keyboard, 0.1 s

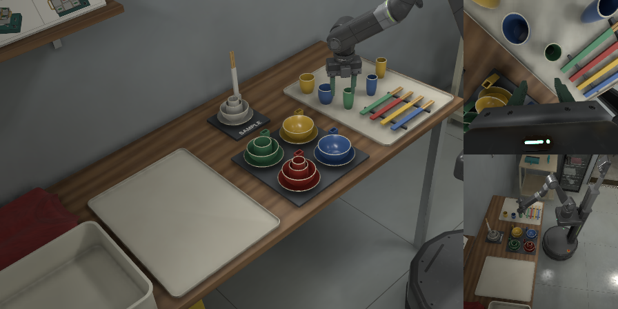R 272 1039 1563, 0 100 -1, 100 0 1, 56. Base. Camera 1155, -7 63 77, 99 11 0

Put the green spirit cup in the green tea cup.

> d9 f1 w16
